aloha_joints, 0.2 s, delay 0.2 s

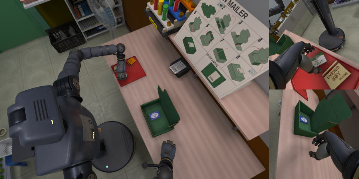R joints 17 50 -22 119 65 -66 -28, 470 -210 968, 18 -2 -98, 47 88 7, 29, tips 14 25 125, 21 69 125, 4 69 126, -13 70 122, -27 73 109. L joints 7 67 -16 87 103 -94 -111, 355 435 895, 0 -1 -100, 39 92 -1, 78, tips 15 0 124, 21 -93 126, 4 -93 125, -13 -93 121, -28 -95 107. Torso joints 778. Base. Camera 353 -186 1926, 6 40 -91, 95 -31 -7
[0.117, 1.170, -0.283, 1.517, 1.789, -1.641, -1.944, 0.81, 0.015, 0.000, 0.124, 0.021, -0.093, 0.126, 0.004, -0.093, 0.125, -0.013, -0.093, 0.121, -0.028, -0.095, 0.107, 0.295, 0.881, -0.386, 2.076, 1.139, -1.147, -0.492, 0.30, 0.014, 0.025, 0.125, 0.021, 0.069, 0.125, 0.004, 0.069, 0.126, -0.013, 0.070, 0.122, -0.027, 0.073, 0.109, 0.778, 0.000, 0.000, 0.000]

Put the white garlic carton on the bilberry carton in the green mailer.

[0.138, 1.118, -0.323, 1.467, 1.730, -1.629, -1.984, 0.66, 0.015, -0.008, 0.124, 0.021, -0.086, 0.126, 0.004, -0.084, 0.125, -0.013, -0.084, 0.121, -0.028, -0.080, 0.109, 0.295, 0.881, -0.386, 2.076, 1.139, -1.148, -0.492, 0.31, 0.015, 0.025, 0.125, 0.021, 0.070, 0.125, 0.004, 0.069, 0.126, -0.013, 0.070, 0.122, -0.027, 0.072, 0.109, 0.778, 0.000, 0.000, 0.000]
